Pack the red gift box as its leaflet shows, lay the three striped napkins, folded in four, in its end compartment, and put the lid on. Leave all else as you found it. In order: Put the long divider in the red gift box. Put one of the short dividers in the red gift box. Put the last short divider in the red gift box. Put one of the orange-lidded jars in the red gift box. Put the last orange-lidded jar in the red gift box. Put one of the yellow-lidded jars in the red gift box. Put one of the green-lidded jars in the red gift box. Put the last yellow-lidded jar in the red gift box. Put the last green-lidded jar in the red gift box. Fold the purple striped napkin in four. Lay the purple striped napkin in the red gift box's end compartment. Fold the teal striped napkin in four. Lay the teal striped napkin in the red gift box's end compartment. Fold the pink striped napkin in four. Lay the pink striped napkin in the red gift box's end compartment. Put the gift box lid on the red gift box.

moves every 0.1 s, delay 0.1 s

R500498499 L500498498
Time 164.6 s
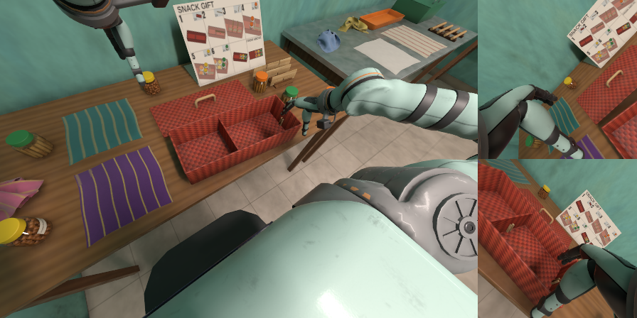C561 R555595338500600500445500583080t513490603i518589604m503590605e630539280 L455551328500600500556500417081t513510603i518411604m503410605e417501253 E467555

E509500
E532498
E564496
L499499499 E596495
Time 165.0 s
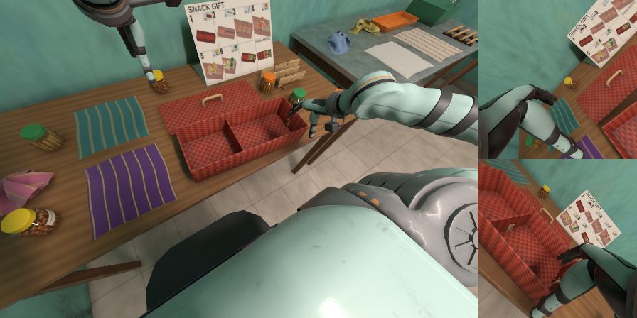C561 R563595334500600500451500587080t513490603i518589604m503590605e633539270 L463551332500600500549500413081t513510603i518411604m503410605e419501260 E471555

E621494
E634493
E635493
E622493
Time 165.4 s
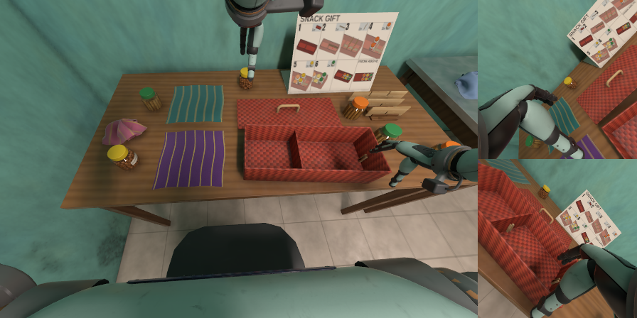C560 R606596291500600500501500600080t513490603i518589604m503590605e635540201 L518552339500600500499500400081t513510603i518411604m503410605e444502299 E501553

E597495
E562497
hold
hold
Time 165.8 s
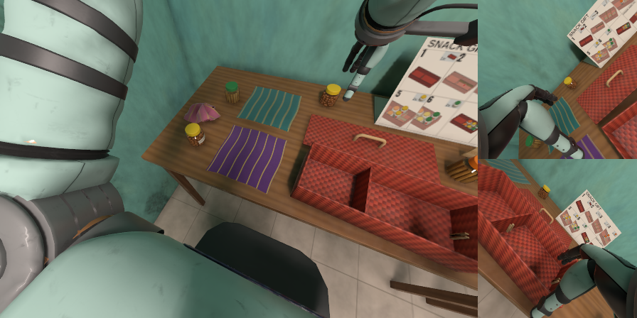C558 R621597247500600500540500592080t513490603i518589604m503590605e613541152 L559553325500600500460500408081t513510603i518411604m503410605e475502317 E524552

hold
hold
hold
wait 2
B500496500
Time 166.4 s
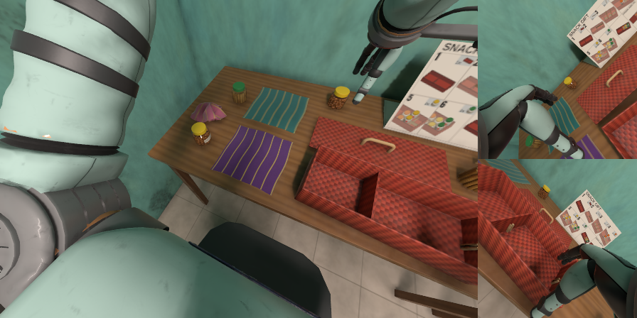C558 R622597244500600500542500591080t513490603i518589604m503590605e611541149 L561553324500600500458500409081t513510603i518411604m503410605e477502318 E526552

B501488500
B502477500
B502467500
B502457500
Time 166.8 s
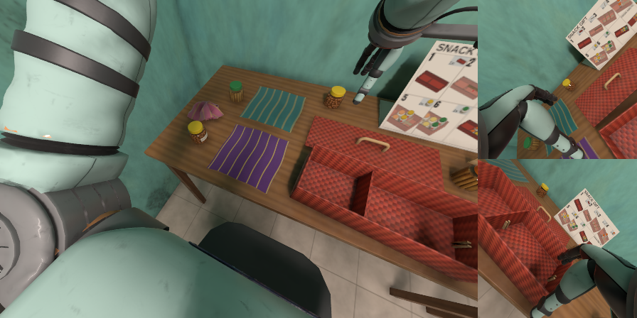C558 R623596243500600500542500591080t513490603i518589604m503590605e611541149 L562553324500600500458500409081t513510603i518411604m503410605e478502317 E526552

B503449500
B504443500
B504439500
R499499500 B504436500
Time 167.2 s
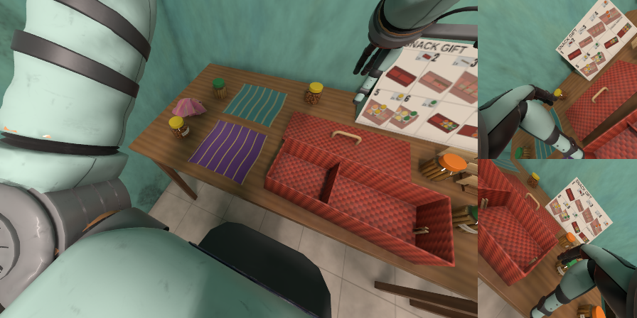C558 R622597244500600500542500591080t513490603i518589604m503590605e608541151 L561553324500600500458500409081t513510603i518411604m503410605e475502319 E526552

B504435500
B503437500
B503441500
B503446500
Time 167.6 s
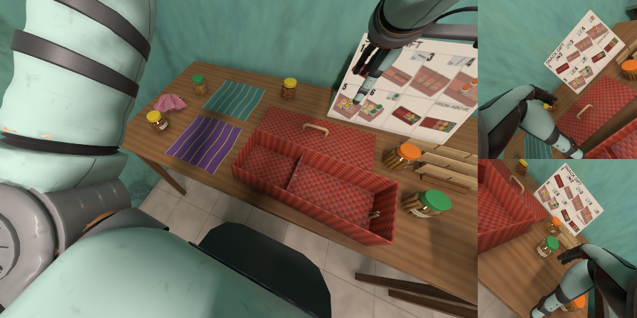C558 R621597244500600500542500591080t513490603i518589604m503590605e607541151 L561553324499600500458500409081t513510603i518411604m503410605e473502319 E526552

B503452500
B503461501
B502471500
B501481500
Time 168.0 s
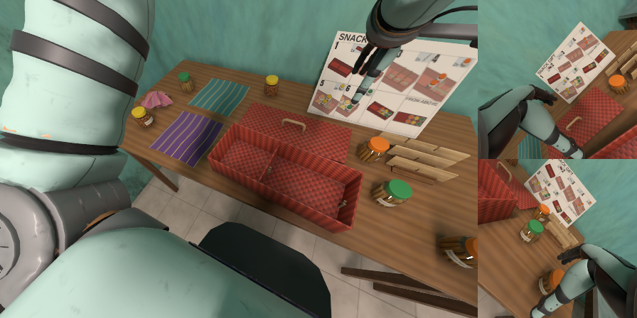C558 R621597244499600500542500591080t513490603i518589604m503590605e608541151 L560553324499600500458500409081t513510603i518411604m503410605e474502319 E526552

B501492500
hold
hold
hold
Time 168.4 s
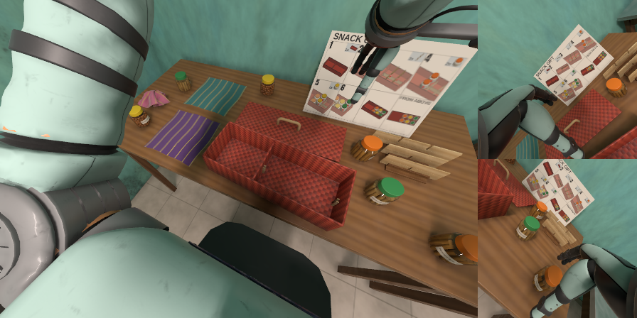C558 R621596244500600500542500591080t513490603i518589604m503590605e611541150 L560553324500600500458500409081t513510603i518411604m503410605e476502318 E526552

hold
hold
hold
hold
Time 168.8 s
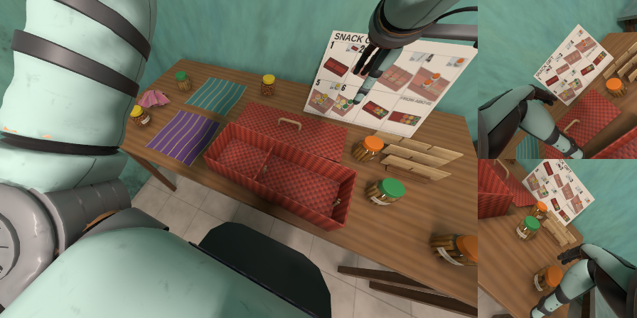C558 R622597244500600500542500591080t513490603i518589604m503590605e610541149 L561553324499600500458500409081t513510603i518411604m503410605e477502318 E526552

hold
E494500
E472500
E440500
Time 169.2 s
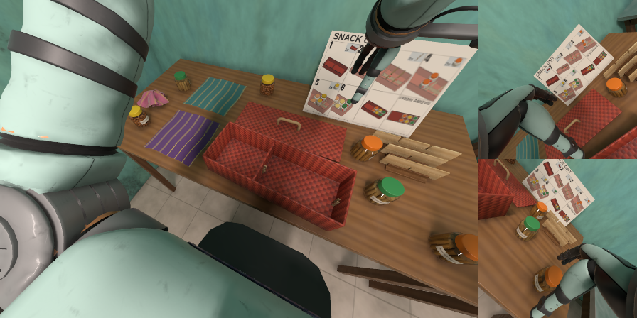C558 R621597246500600500541500591080t513490603i518589604m503590605e612541151 L560553325500600500459500409081t513510603i518411604m503410605e476502317 E525552

E407500
E386500
E382500
E395500
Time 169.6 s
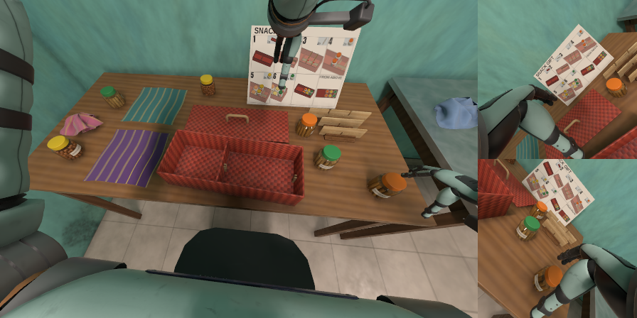C559 R607596290500600500502500600080t513490603i518589604m503590605e635540199 L519552339500600500498500400081t513510603i518411604m503410605e445502299 E502552

E424500
hold
hold
hold
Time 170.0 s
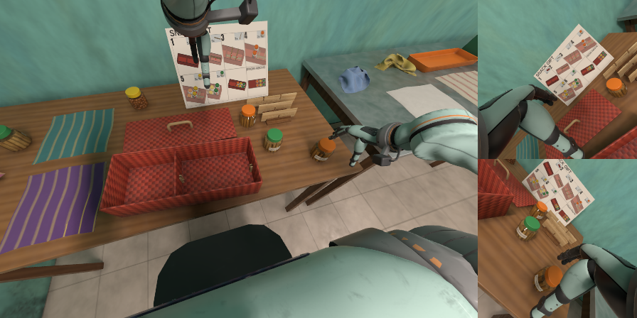C559 R584596319500600500471500596080t513490603i518589604m503590605e639540241 L485552338500600500529500404081t513510603i518411604m503410605e427502277 E483552

hold
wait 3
L500499498
L502500497499500498500
L505502495497500494500
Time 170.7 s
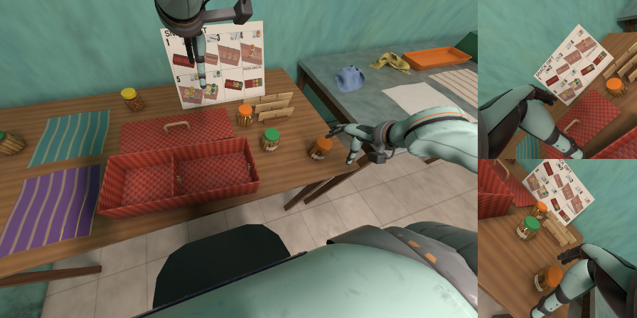C559 R583596319500600500470500595080t513490603i518589604m503590605e638540242 L484552337500600500530500405081t513510603i518411604m503410605e427502276 E483552

L509505492495500489500e496505502
L513507489493500485500e494505501
L518506486491499481500e491509502
L522504483488498476500e489514504
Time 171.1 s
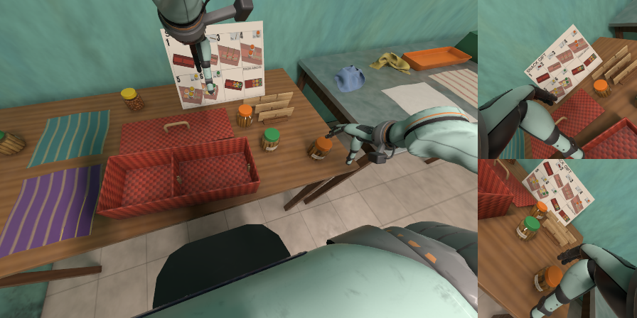C559 R583596319500600500470500595080t513490603i518589604m503590605e638540242 L489555334515599492529488405081t513510603i518411604m503410605e424504277 E483552

L526501480485496471500e485518504
L529495478482494466500e482519502
L529486478480492462500e481520501
L528475479477490458500e478524500
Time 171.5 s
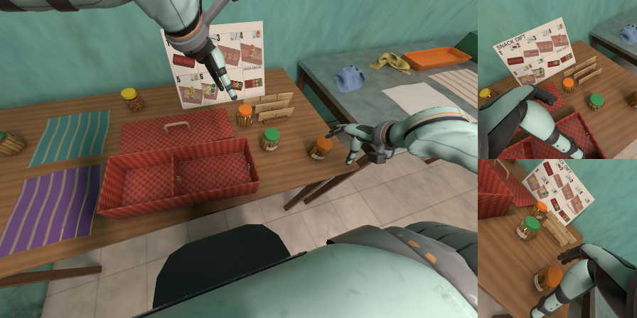C559 R583596319500600500470500595080t513490603i518589604m503590605e638540242 L502555326555579475523457413081t513510603i518411604m503410605e418510278 E483552

L523464482473487456500e478525499
L515454489468484454500e477528498
L504446498464482452500e477528496
L491443508461480450500e476532494
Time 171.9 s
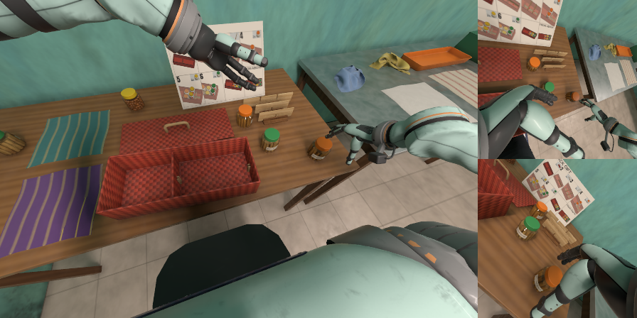C559 R583596319500600500470500595080t513490603i518589604m503590605e639540242 L514538319595516472496419441081t513510603i518411604m503410605e409520277 E483552

L475443519457479450500e476534492
L459449529453479450500e476533489
L445462537450478451500e477533487
L434478541449478452500e479532485
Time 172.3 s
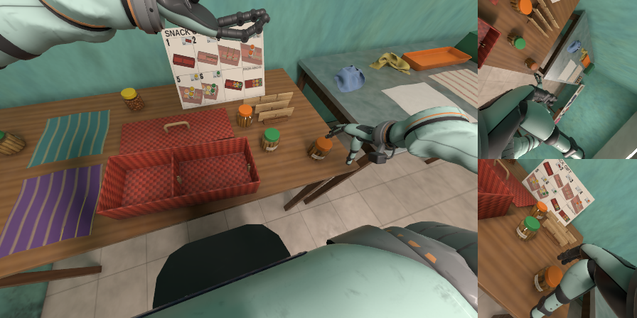C559 R583596319500600500470500595080t513490603i518589604m503590605e639540242 L504512329579441519442419487081t513510603i518411604m503410605e399532273 E483552

L427496541447479453500
L424516536446480454500
L425533528447481456500e482530479
L430547518448481459500e484529479
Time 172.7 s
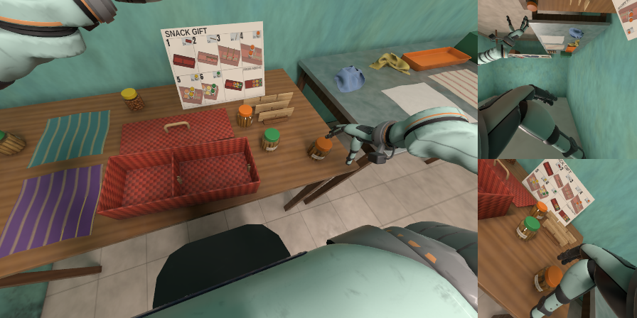C559 R583596319500600500470500595080t513490603i518589604m503590605e639540242 L471511349516450585403478505081t513510603i518411604m503410605e389544265 E483552

L438557505449482462500e485524477
L446558493451482466500e486518476
L453555483455483471500e488514477
L460552473458485476500e489511477
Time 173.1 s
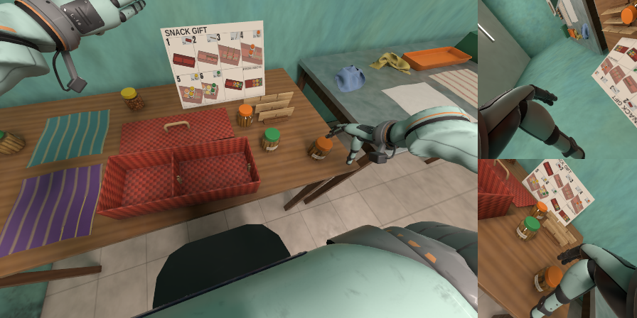C559 R583596319500600500470500595080t513490603i518589604m503590605e639540242 L442537352482527595408530474081t513510603i518411604m503410605e383554254 E483552

L468547466460487479500e491508478
L476540461463489483500e492506480
L482533458466491486500e493504482
L486527458469493488500e494503483
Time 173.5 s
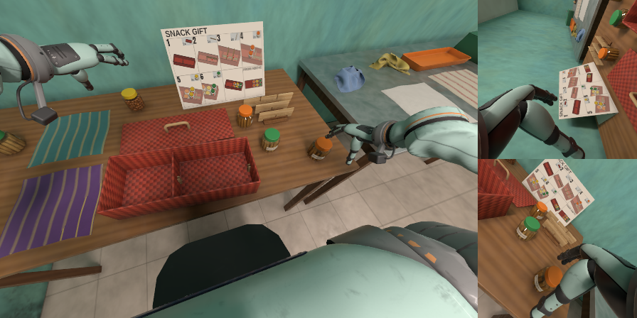C559 R583596320500600500470500595080t513490603i518589604m503590605e639540242 L428560337484580558428530438081t513510603i518411604m503410605e378558244 E483552

L490520460473495491500e496502486
L493515463477496493500e496501488
L494511468481497494500e497500490
L495507473484498496500e498500492
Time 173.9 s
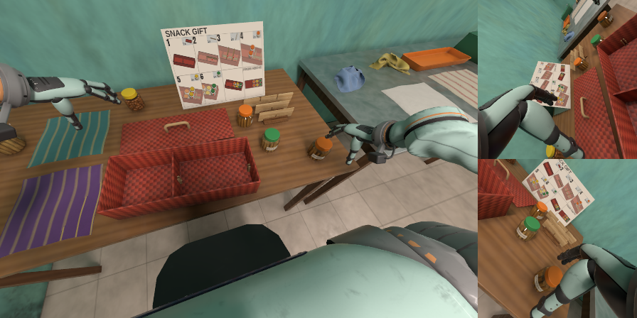C559 R583596320500600500470500595080t513490603i518589604m503590605e639540243 L424571319495598520437513423081t513510603i518411604m503410605e376560236 E483552

L497504479488499497500e499499495
L498502485492500498500e499500496
L499500491495500499500e500500499
hold
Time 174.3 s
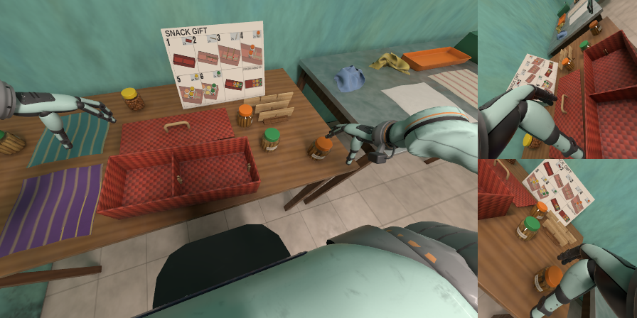C559 R583596320500600500470500595080t513490603i518589604m503590605e639540243 L423574309500600502439502421081t513510603i518411604m503410605e375560233 E483552

L500499498
hold
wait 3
L500498499
L500497498
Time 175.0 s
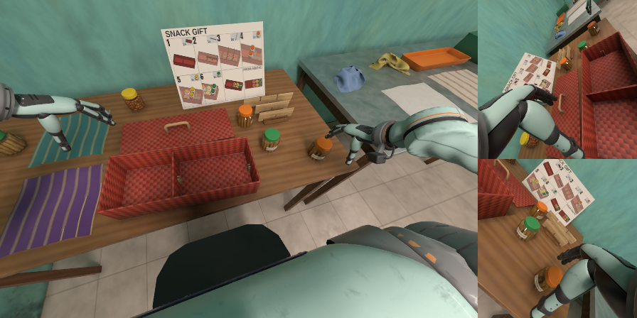C559 R583596320500600500470500595080t513490603i518589604m503590605e639540243 L423574308500600500439500421081t513510603i518411604m503410605e375560233 E483552

hold
hold
hold
Re501508499
Re501522498
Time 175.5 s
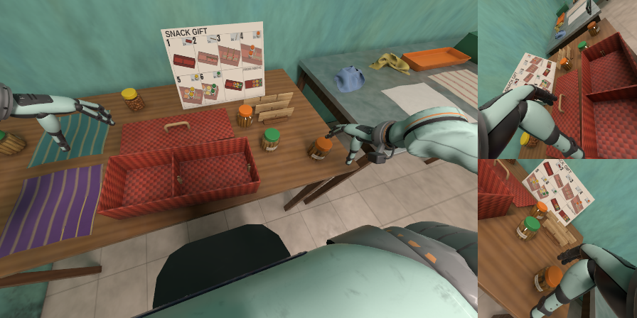C559 R583596320500600500470500595080t513490603i518589604m503590605e639540243 L423574308500600500439500421081t513510603i518411604m503410605e375560233 E483552

R501499499e501531497
Re500537497
Re497539499
Re495539502
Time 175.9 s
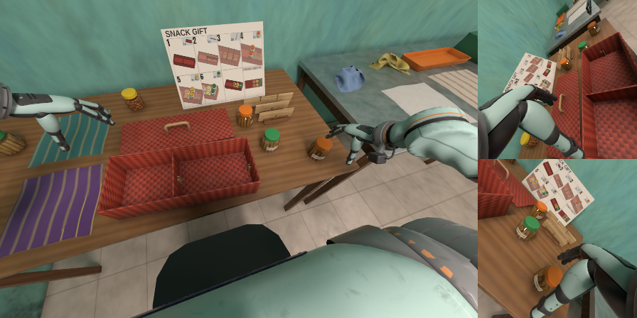C559 R583596320500600500470500595080t513490603i518589604m503590605e639553241 L423574308500600500439500421081t513510603i518411604m503410605e375560233 E483552

R499498501t500504501i500497501m500496500e494534505
R497498506t500509501i500491501m500491500e497516511
R495499510t500511501i500489501m500488500e500500517
R493499515t500513500i500488500m500488500e501494523
